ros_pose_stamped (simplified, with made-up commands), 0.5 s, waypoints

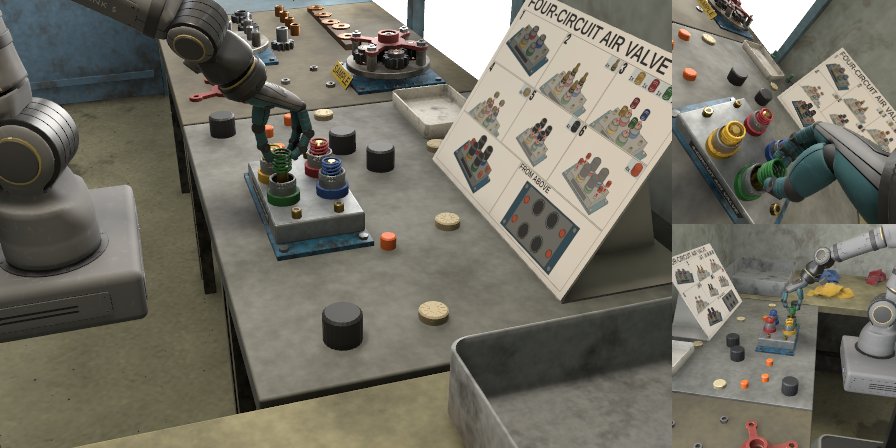R 388 -35 114, -1 0 -100, 99 17 -1, 22, tips 12 19 105, 20 53 105, 5 54 106. Base. Camera 201 -1030 562, 22 84 -49, 96 -27 -2
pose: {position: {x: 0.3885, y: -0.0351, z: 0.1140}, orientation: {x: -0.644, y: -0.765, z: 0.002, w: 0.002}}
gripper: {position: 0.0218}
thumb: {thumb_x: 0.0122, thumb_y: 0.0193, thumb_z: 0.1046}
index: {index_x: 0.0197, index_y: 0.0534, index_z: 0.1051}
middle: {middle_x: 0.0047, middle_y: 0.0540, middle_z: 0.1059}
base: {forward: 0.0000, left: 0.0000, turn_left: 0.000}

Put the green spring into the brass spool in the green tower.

pose: {position: {x: 0.3892, y: -0.0361, z: 0.1026}, orientation: {x: -0.733, y: -0.680, z: 0.002, w: 0.002}}
gripper: {position: 0.0074}
thumb: {thumb_x: 0.0123, thumb_y: 0.0322, thumb_z: 0.1016}
index: {index_x: 0.0190, index_y: 0.0487, index_z: 0.1037}
middle: {middle_x: 0.0045, middle_y: 0.0461, middle_z: 0.1030}
base: {forward: 0.0001, left: 0.0001, turn_left: 0.000}
